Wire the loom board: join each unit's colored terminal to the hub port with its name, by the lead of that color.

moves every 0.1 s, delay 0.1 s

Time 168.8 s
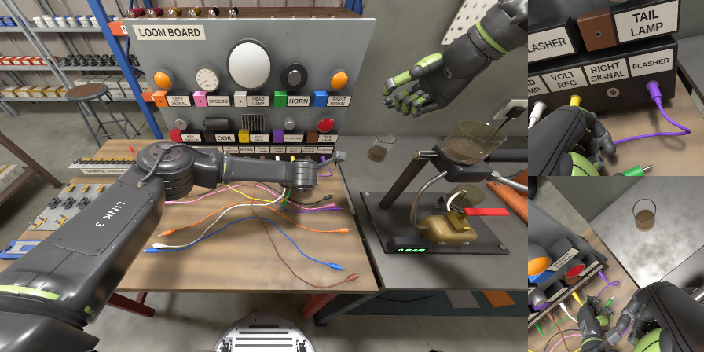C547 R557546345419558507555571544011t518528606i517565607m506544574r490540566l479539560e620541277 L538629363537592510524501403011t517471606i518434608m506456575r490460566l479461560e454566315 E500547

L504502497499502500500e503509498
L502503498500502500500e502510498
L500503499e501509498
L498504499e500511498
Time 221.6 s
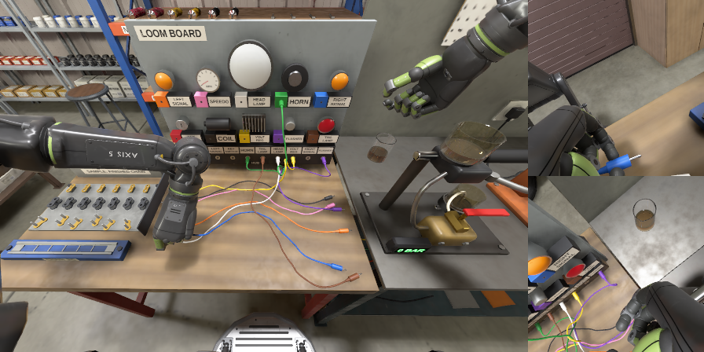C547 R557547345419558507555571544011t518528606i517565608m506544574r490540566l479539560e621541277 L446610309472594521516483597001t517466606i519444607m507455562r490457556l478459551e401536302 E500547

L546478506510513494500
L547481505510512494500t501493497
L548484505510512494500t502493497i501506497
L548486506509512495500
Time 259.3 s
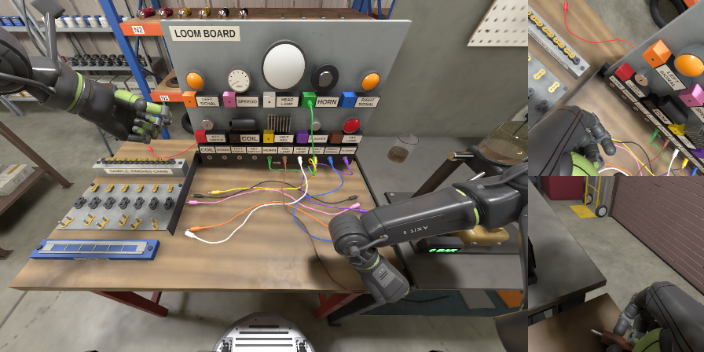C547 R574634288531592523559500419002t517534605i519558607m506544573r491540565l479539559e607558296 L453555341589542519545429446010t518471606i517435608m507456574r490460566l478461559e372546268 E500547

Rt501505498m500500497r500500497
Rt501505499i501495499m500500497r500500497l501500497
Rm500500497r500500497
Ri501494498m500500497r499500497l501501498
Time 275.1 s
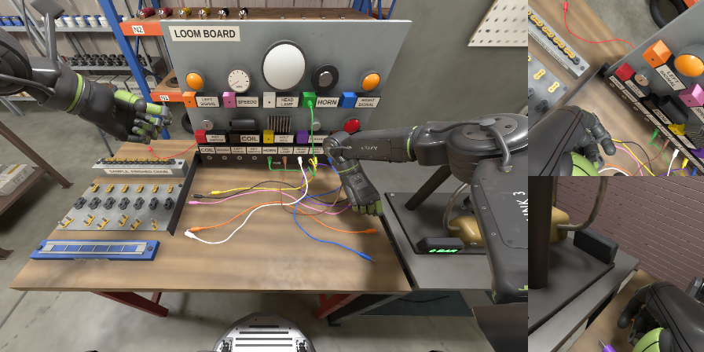C547 R578626336539592495518487402013t517527607i517567608m506543574r490540567l479539559e586549309 L453555340589542519545429446010t518471606i517435608m507456574r490460566l478461559e372546267 E500547

R495502500505511500500t500500499i500499500m500500501
R495502499505511499500
R494503499505512499500t501504500
R494502500505512499500t500504499i501495498m500500499
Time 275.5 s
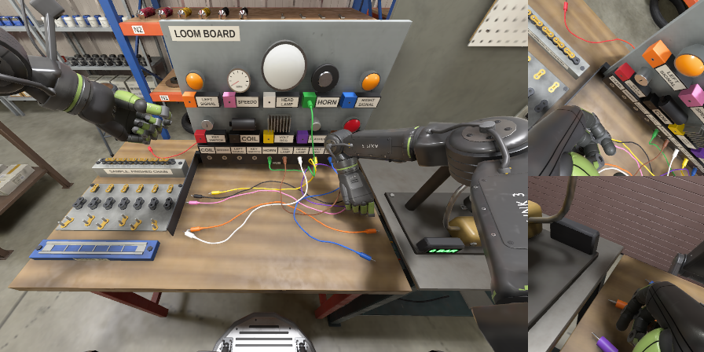C547 R576628336539592495501494400013t517526606i517566608m506543575r490540566l479539559e587550309 L453555340589542519545429446010t518471606i517435608m507456574r490460566l478461559e372546267 E500547

R495502500505511500500t501509497i502489495m500500497r500500497l500500498
R497501500503506500500t500501500i500499500m500500499r500501500l500499500
R499500499501502500500i499505502m500500501r500500501l500500501
Rt500496502
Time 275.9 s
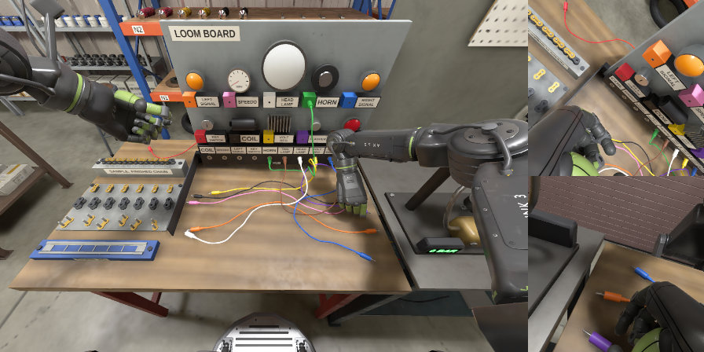C547 R574629336539592495488500401005t518531605i518561606m506543573r490540565l479539559e587550309 L453555340589542519545429446010t518471606i517435608m507456574r490460566l478461559e371546267 E500547

hold
R501499499
R503500499
R505501499
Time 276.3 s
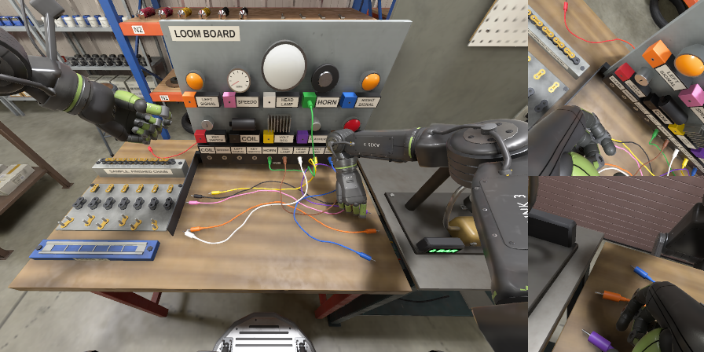C547 R574629336539592495488500401011t518529606i517566607m506543574r490540566l479539560e587550309 L453555340589542519545429446010t518471606i517435608m507456574r490460566l478461559e372546267 E500547

R506501498
R506501498
R506501498501501500500
R505502498
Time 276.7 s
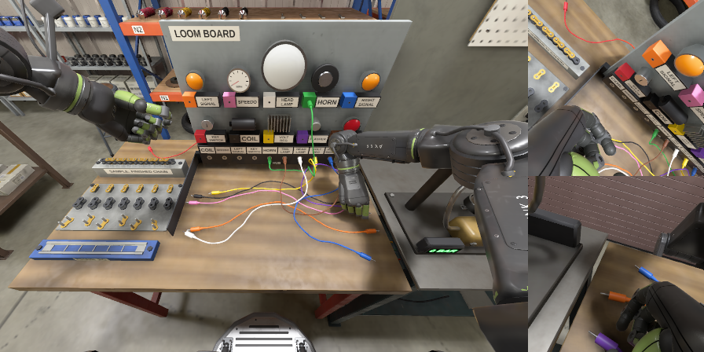C547 R576630336539592495487500401011t518529606i517566607m506543574r490540566l479539560e589550308 L453555340589542519545429446010t518471606i517435608m507456574r490460566l478461559e371546267 E500547

R503503499500500500500
R501504499
R500504499
R500504499
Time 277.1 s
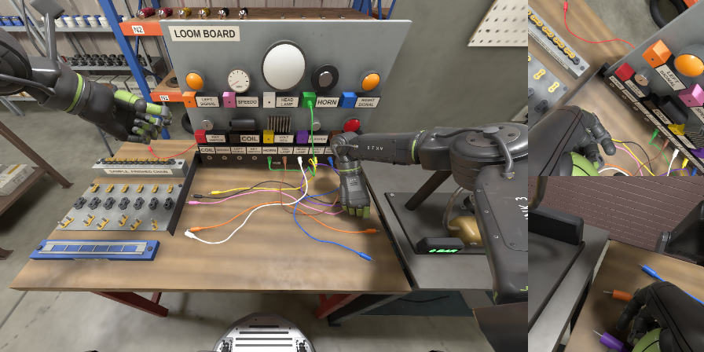C547 R577632336539592495487500401011t518529606i517566607m506543574r490540566l479539560e589552308 L453555340589542519545429446010t518471606i517435608m507456574r490460566l478461559e372546267 E500547

R501505499
R501505499
R500505499
R500505499
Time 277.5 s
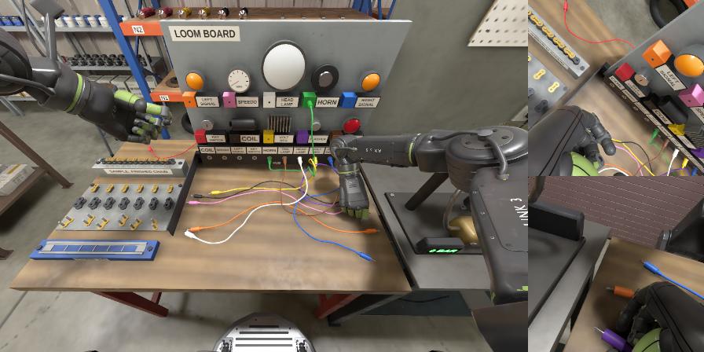C547 R577634336539592495487500401011t519528606i517566607m506543574r490540566l479539560e588553309 L453555340589542519545429446010t518471606i517435608m507456574r490460566l478461559e372546268 E500547

R500498499t498500500
hold
hold
hold
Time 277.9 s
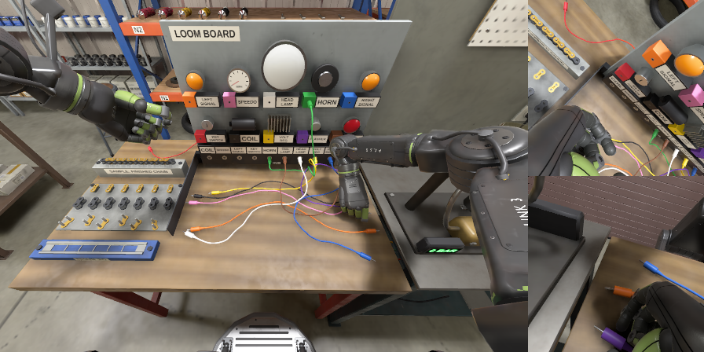C547 R577633336539592495487500401011t517528606i517566607m506543574r490540566l479539560e588553308 L453555340589542519545429446010t518471606i517435608m507456574r490460566l478461559e372546267 E500547

hold
hold
Rt500503500i500497500
Rt500505500i500495500
